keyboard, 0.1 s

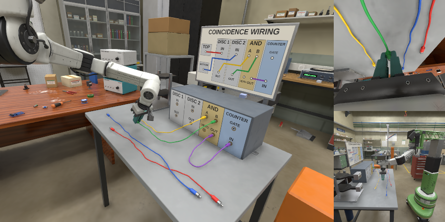R -142 399 810, -35 86 38, -74 0 -68, 11. Base. Camera 457, 2 39 92, 100 -5 0

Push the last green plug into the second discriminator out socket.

> d10 r4 w1 e4 x11
